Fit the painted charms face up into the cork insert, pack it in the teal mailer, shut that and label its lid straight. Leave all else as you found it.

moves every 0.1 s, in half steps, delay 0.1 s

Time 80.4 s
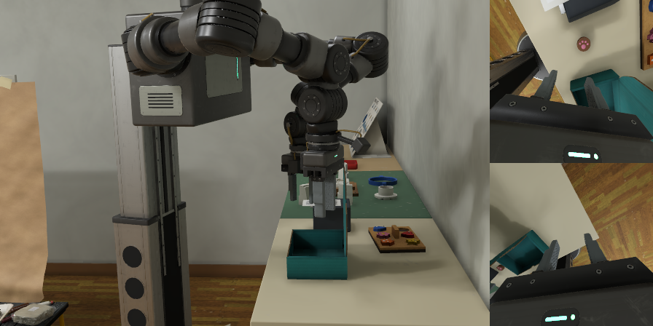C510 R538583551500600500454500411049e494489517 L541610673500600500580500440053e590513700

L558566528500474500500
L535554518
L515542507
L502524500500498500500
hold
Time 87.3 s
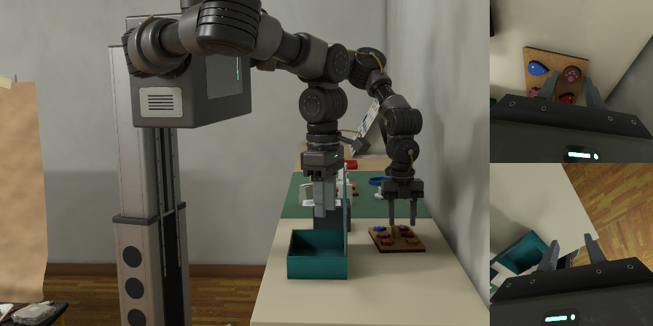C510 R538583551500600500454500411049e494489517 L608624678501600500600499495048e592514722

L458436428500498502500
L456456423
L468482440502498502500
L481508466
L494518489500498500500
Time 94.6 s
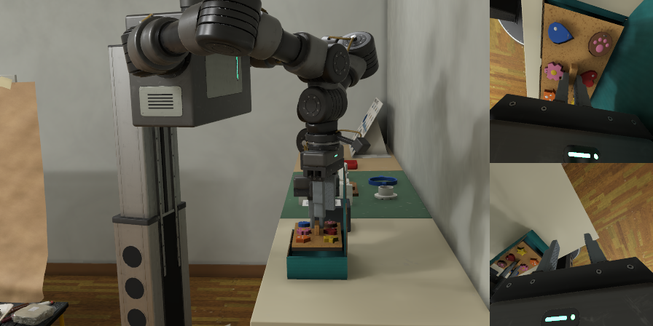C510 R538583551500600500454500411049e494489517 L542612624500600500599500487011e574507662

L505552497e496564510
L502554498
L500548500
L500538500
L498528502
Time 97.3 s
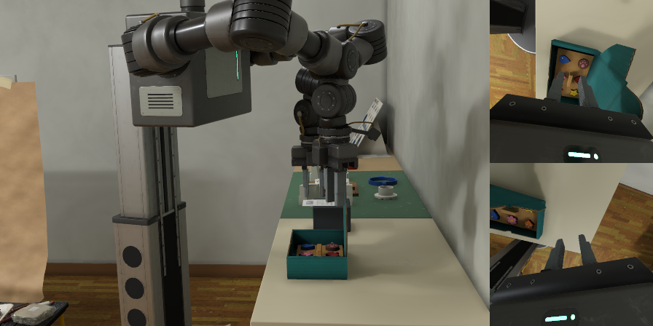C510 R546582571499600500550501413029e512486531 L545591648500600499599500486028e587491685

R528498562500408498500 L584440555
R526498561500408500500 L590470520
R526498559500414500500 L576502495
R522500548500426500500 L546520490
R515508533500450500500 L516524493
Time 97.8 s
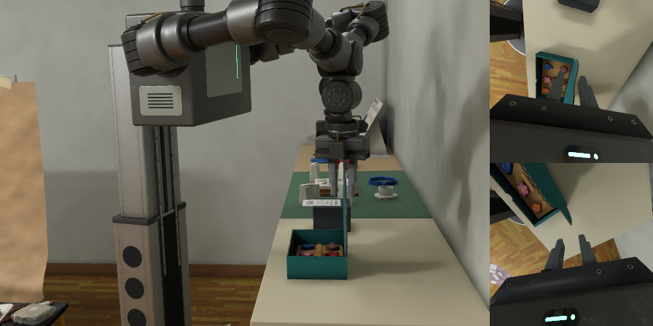C510 R553581585500600500595500469029e522484543 L563582656500600500599500486028e591485701

R505520517500474500500 L503514496
R501522506500490500500
hold
hold
hold
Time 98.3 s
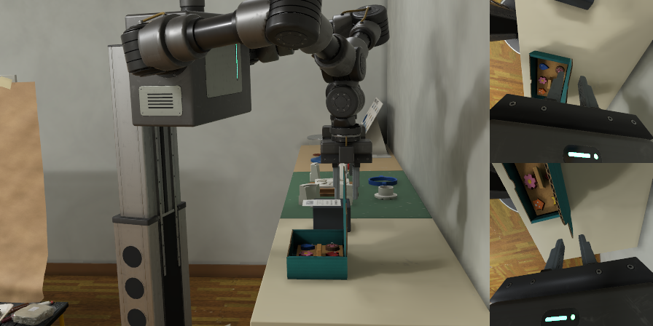C510 R554585589500600500599500487029e524486545 L564585655500600500599500486028e591486701

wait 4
R498500500
hold
hold
hold
R502518500500500498500 L500518502
R504536501 L500536502
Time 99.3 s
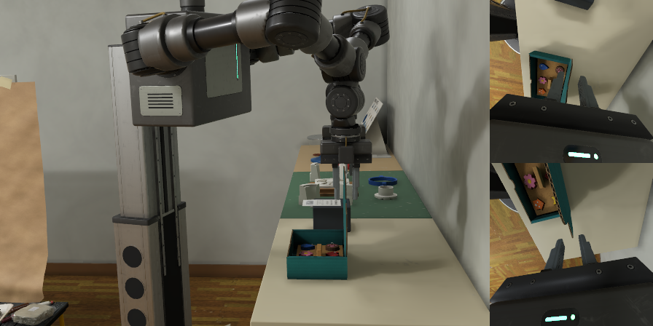C510 R554585588500600500599500486029e524486545 L564586655500600500599500486028e591487701

R504546501 L502546502
R504542499 L502540500
R502534500 L502532500
R498524500 L498524500
R498514502 L498514500
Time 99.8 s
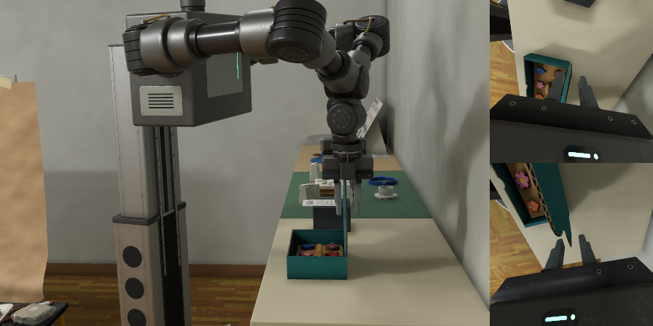C510 R555595588500600500599500486029e525493546 L564595655500600500599500486028e591495700

R498506500
hold
hold
hold
R500500500500500500472 L500500500500500500472
hold
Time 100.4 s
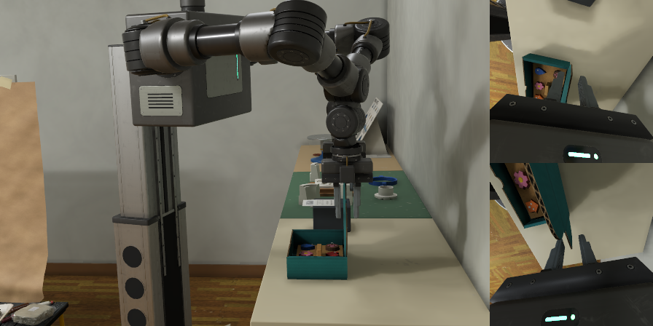C510 R555596588500600500599500486028e525494546 L564595655500600500599500486028e591495700

hold
hold
hold
hold
R500498500500504500500 L500500500500496498500
R498498502500508500500 L500500500500490498500
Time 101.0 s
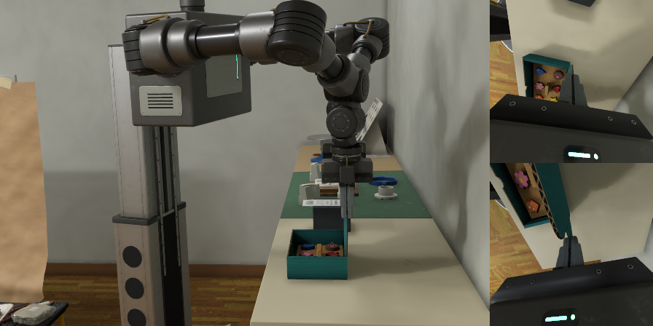C510 R555596588500600500599500486002e525494546 L564595655500600500599500487002e591495700

R496498501500518500500 L496500501500480500500
R491498503500530500500 L492500501500470500500
R489498504500542500500e498502498 L488500500500458500500e499502496
R485498505500554500500e497504495 L484500499500446500500e498502489
R482498509500566500500e497508495 L481500495500434500500e498504487
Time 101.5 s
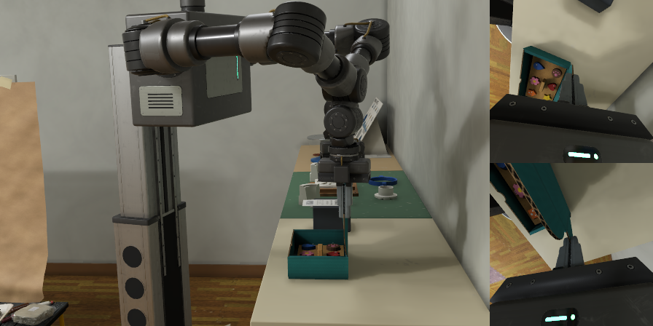C510 R553595589500600500592500460002e525495545 L562595655500600500599500514002e591496699

R482500513500578500500e497514495 L479500492500424500500e499506484
R481500517502586500500 L478500488500414500500
R482500521502592502500 L478500486500408500500
R486498524502598502500 L479500480500402500500
R489498529500600502500 L481500479500400500500
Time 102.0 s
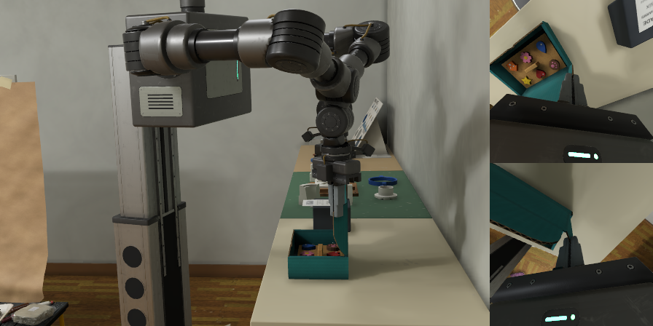C510 R549595593500600500544500410002e525499545 L557595653501600500566499575002e590498694

R491500529500600500500 L484500475498400500500
R497500530500600500500e511514516 L490500474498400500500e493508481
R501500529502596500500e515496521 L495500473498404500500e493508481
R506500525502590500500e516486525 L499500473498408500500e495506483
R508498524502584500500 L502500476498416500500e493504481
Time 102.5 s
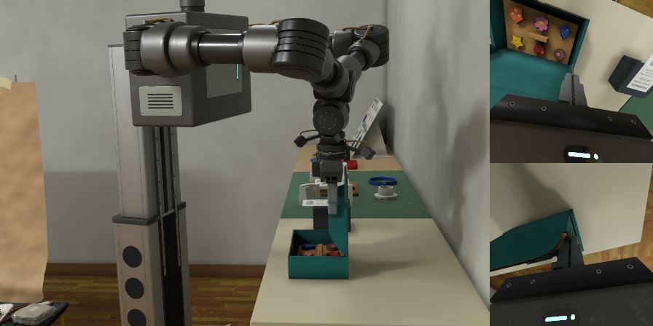C510 R548596599500600500467500406002e528500549 L555595647500600500492500600002e589501689

R511498520502576500500 L506500479498424500500e495484481
R509498516502564500500 L507500481500436500500e495484483
R508498512502552500500 L507500485500448500500e496492487
R507498509502540500500 L506500489500460498500e499502496
R505498507500528500500e505496507 L503500492498472498500e497504495
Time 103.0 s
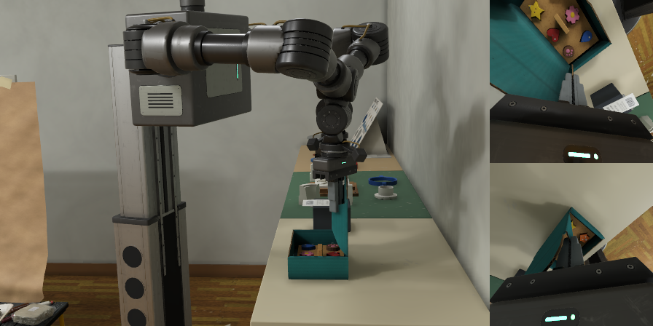C510 R551596602500600500425500434002e529502552 L556595643500600500445500584002e588499687

R501498504500510500500 L502500498498490498500e499502496
R498498502502490500500 L498500502500510500500
R493500495502466500500 L495502507500534500500
R488500490502444500500 L492500513500556500500
R487498483500424500500e494482489 L493500519500576500500
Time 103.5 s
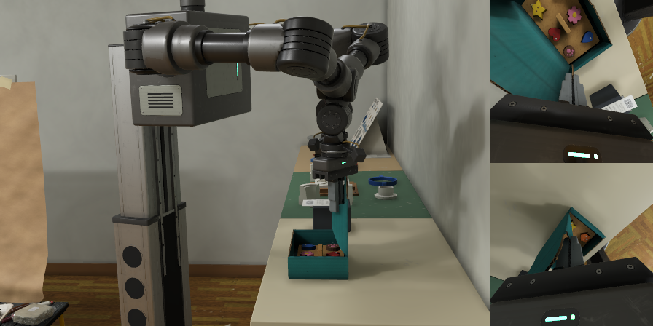C510 R550596602500600500434500425002e529500552 L556595644500600500456500590002e588499687

R487498480500410500500e493476484 L494500525500590500500
R492498478500408500500 L496500526500594500500
R494498477500412500500 L500500524500588500500
R497500481500428500500 L502500521500572500500
R498498486500446500500 L504500515500554500500
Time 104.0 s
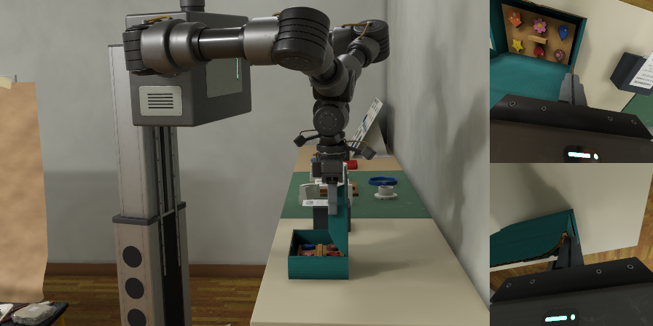C510 R548595597500600500498500400002e527496548 L555595649500600500524500597002e589497690

R499498492500468500500 L503500509500532498500
L501500504500514498500
R500498500500496500500 L500500500
hold
L500500498500500500500
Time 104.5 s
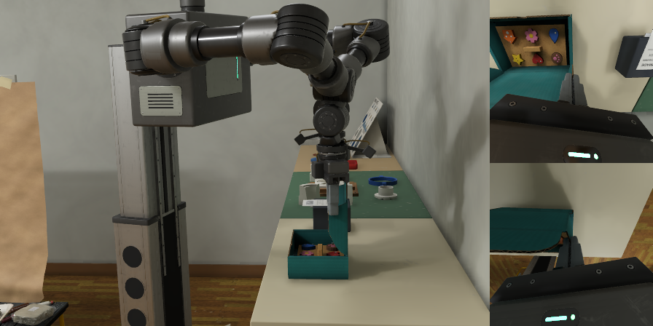C510 R548595596500600500512500401002e527495548 L556595650500600500538500592002e589497691

hold
hold
R500500502500500500534 L498500500500500500534
hold
hold
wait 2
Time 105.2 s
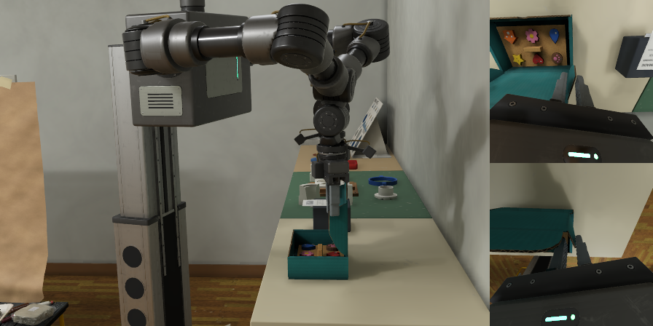C510 R548595596500600500512500401032e527495548 L555595650500600500538500592032e589497691

R500500498
R500496498 L500496500
R500472500 L500472500
R500450500500506500500 L500448502498494502500
R501450494500528500500 L501450508488468508500
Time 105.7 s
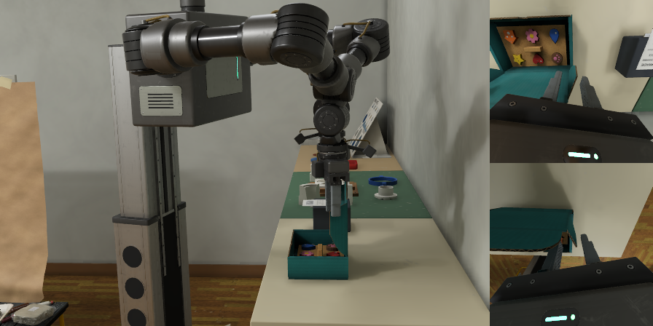C510 R548593596500600500512500401036e526492547 L556593650500600500538500592036e589493692

R500470488500552500500e490478488 L501472516481440517500
R503488484500574500500 L506494523474420524500
R507498481500584502500 L510502522471412525500
R506504479500590502500 L512504522469410525500
R504504476500590500500 L511502520469408525500
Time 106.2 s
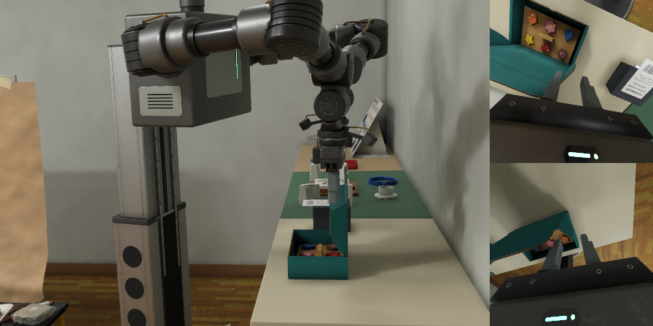C510 R549587592500600500463500407036e524491544 L557588654491597479483519597036e593499720

R502504478500590500500 L509504518469412529500
R503506480500590500500 L508508514468416535500e468564641
R508516489500590500500 L507522505462426546500e450578648
R513524496500590500500 L509530495454434555500e432592645
R514530500500590500500 L512536490447438558500e423594631
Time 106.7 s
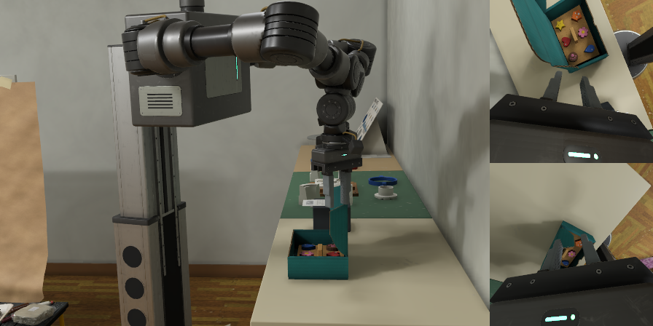C510 R550589588500600500409500458036e522496541 L559590657488584447420524556036e585516753

R513530504500584500500 L514534488448442556500
R510524510500566500500 L513530486456454545500
R509516518500544500500 L507524481468468533500
R507508532500522500500 L500520465481482517500
R507504542500510500500e524502535 L496520455
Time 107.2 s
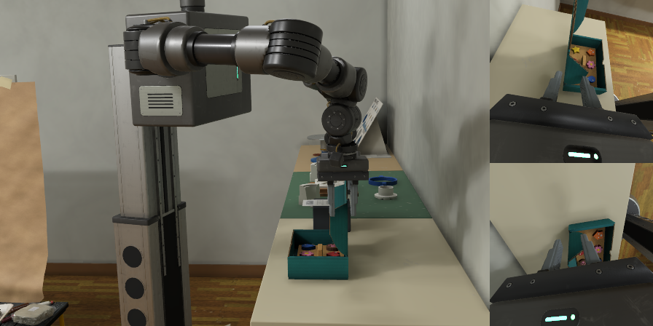C510 R553595590500600500401500511036e524503544 L561598654488556418401501515036e573532767

R507502544e524490537 L494520454
R506500536e521486532 L494516462
R502498523 L496508475
R498500510
hold
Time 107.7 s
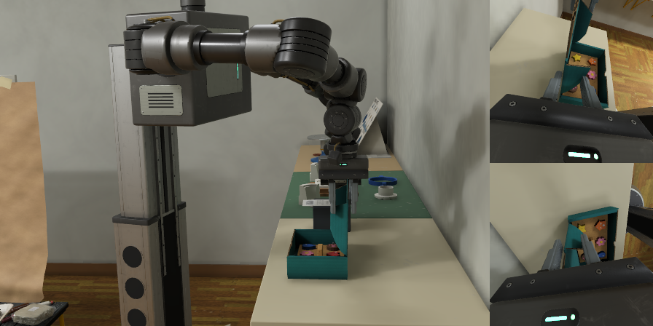C510 R554595598500600500401500514036e528501550 L560601645489554417401500514036e574537760

hold
R504500501500500500464 L496498497500500500490
R506500499 L495498495
R508500499 L494498487
R509500497 L496500479
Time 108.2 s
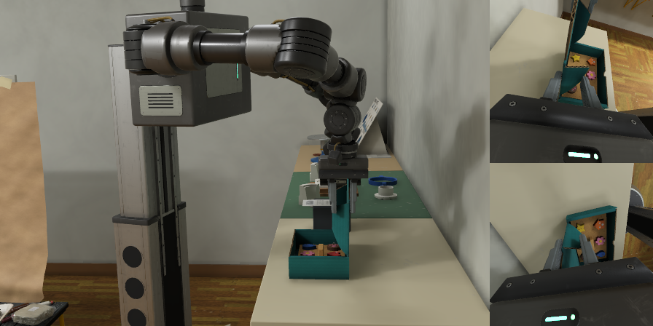C510 R555595598500600500401500514019e528501550 L560601645489554417401500514028e575537759

R506500499 L497500471500500500497
R504500499 L497500469
R504500501502500498500 L495500473
L496500479
hold
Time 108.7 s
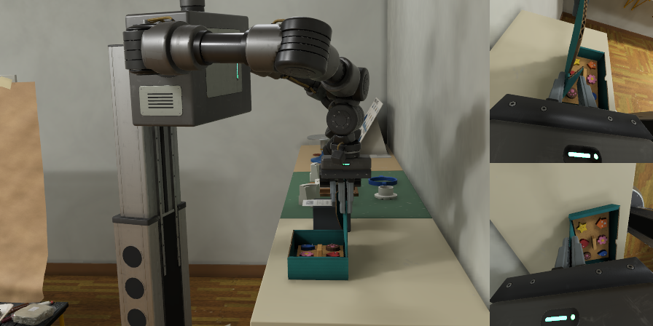C510 R556595598500600500401500513004e528501550 L559601639489554417401500514024e576539754

hold
hold
hold
R493502505500502500540
R485502505500504498540
R479502506500504498540
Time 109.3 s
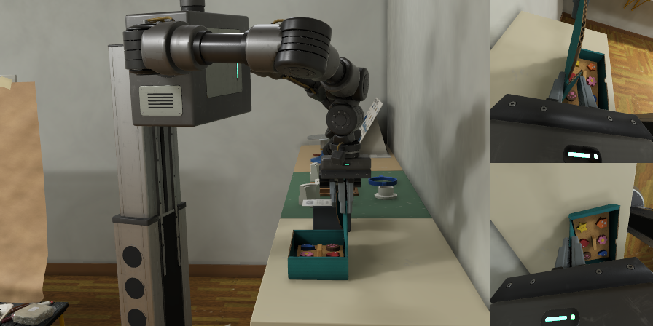C510 R555595598500600500401500513004e528501550 L559601638489554417401500514024e576539754

R479498506502502500540
R484476507502500500540
R492448511500500500540e503444505
R502414521500500500530e507410517
R511396530e509390532
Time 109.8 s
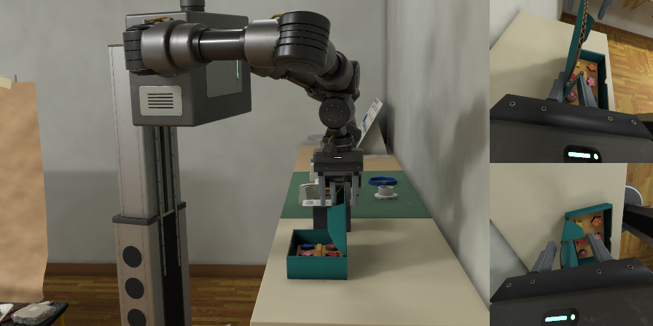C510 R552587601501600500401501514076e528493551 L559601638488554417401500514024e576539754

R529404542e512400549
R552428550e519428564
R579460560
R596486565
R589506558
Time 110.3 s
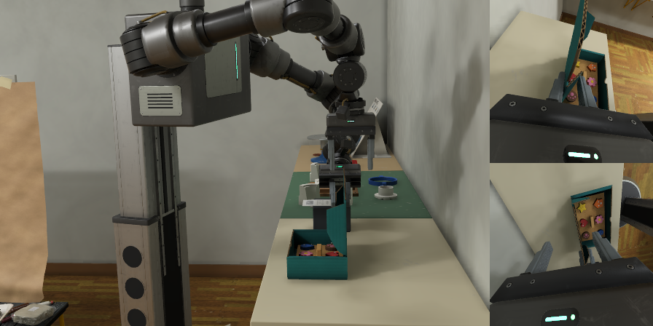C510 R566572613500600501401500514077e534479566 L559601638489554417401500514024e576539754

R569518545
R538528525
R515530509
R500522498
hold
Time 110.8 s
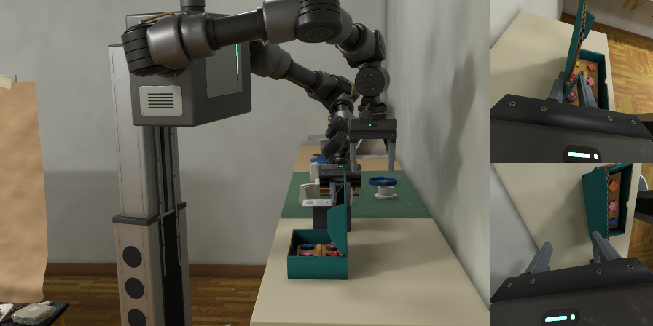C510 R575577619500600501401500514077e538484576 L559601638489554417401500514024e576539754

hold
R500500500
hold
R490500500 L502500500498500500490
R471500501498498500500 L504500499498500498490
R459502503 L506502499499500494490
